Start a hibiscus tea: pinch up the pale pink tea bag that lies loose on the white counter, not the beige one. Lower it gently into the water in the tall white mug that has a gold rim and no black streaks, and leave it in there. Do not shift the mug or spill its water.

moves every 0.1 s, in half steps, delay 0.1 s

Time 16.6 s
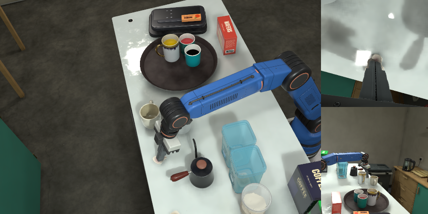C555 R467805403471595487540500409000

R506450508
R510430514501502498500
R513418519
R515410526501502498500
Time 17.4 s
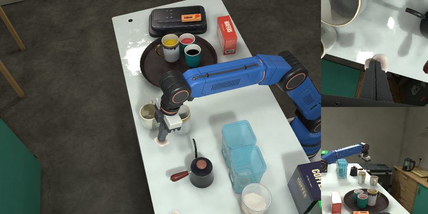C555 R472776412475596489538500408000

R548446572507508484500
R549472575508508482500
R550488573506506481500
R544496565506506483500
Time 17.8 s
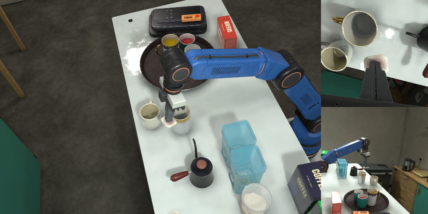C555 R481765426485599494534499406000

R538498557507508485500
R530502543507506485500
R524502531506506487500
R515500518
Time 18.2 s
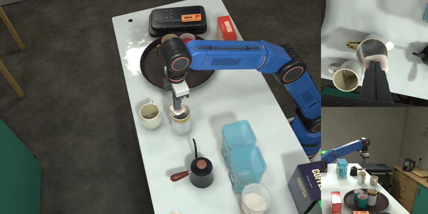C555 R489766439496600498530499405000

R510500508502502494500
R505498504501502496500
hold
hold
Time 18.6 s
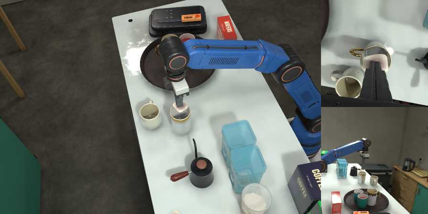C555 R491767441500600500529500404000

hold
hold
R503502497500502500500
R503508497
R504516495
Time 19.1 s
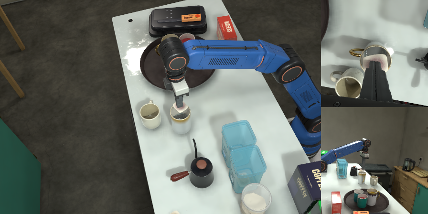C555 R491768441501600500528500404000

R504524495499504502500
R504532495
R505534497
R503536497
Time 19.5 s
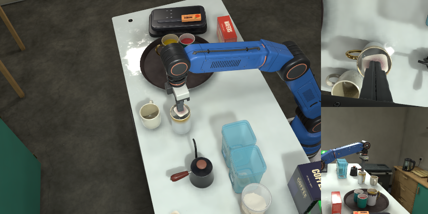C555 R491774440500600500527500404000

R503536499
R502538501
R502534501
R503530499
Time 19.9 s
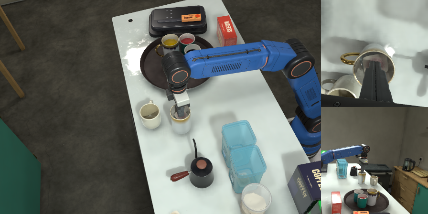C555 R491783440500600500527500404000

R503528499
R504524499
R502520501
R502516501
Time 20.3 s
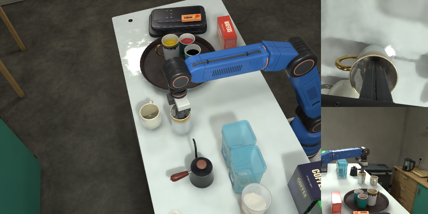C555 R491790440500600500527500404000

R502512501
R503504499
R503502499
hold
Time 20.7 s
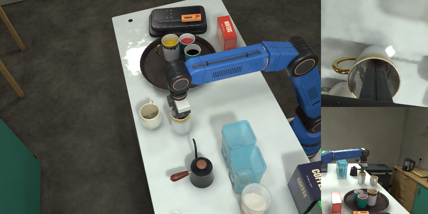C555 R491793440500600500527500404000

hold
hold
R501496498502500501523
hold
hold
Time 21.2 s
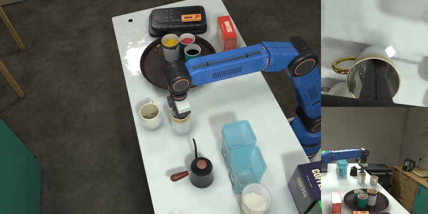C555 R491793440500600500528500404000

hold
R502496501
hold
hold
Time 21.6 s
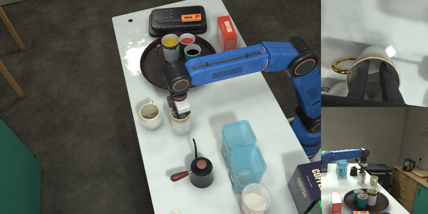C555 R491793440500600500527500404023

hold
R503490499
R503484499
R502472501
R502460501
R502446501
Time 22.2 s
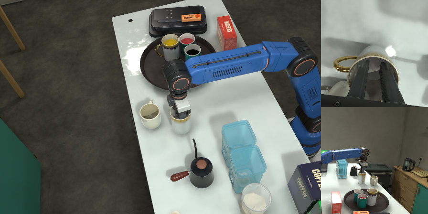C555 R491790440500600500527500404023

R503436499
R502424501498500499500
R504416501498500499516
R514416502
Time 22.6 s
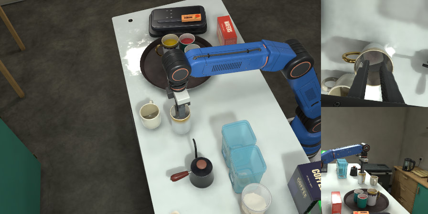C555 R491777440500600500527500404023

R524418504500500500532
R531430508
R525458506
R514482502
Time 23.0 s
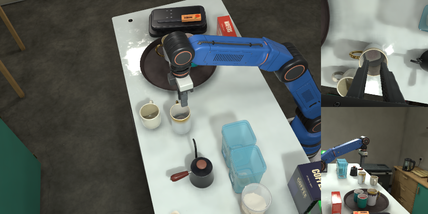C555 R495761442499600499527499404041

hold
hold
hold
hold
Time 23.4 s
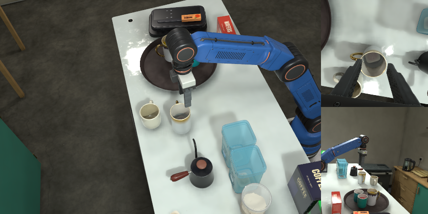C555 R497759442500600499527499404055

hold
hold
hold
hold
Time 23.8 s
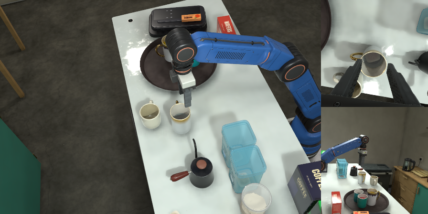C555 R497759442500600499527499404055

hold
hold
hold
hold
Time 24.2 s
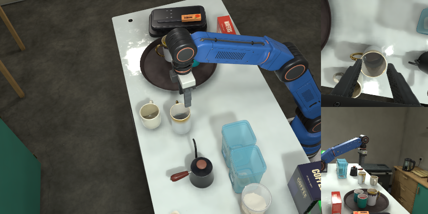C555 R497759442500600499527499404055

hold
hold
hold
hold
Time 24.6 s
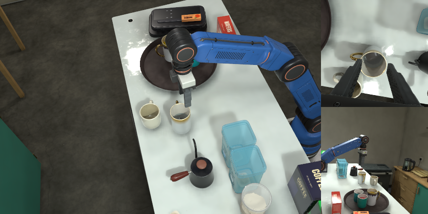C555 R497759442500600499527499404055

hold
hold
hold
hold
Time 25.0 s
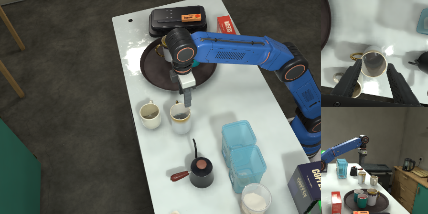C555 R497759442500600499527499404055

done
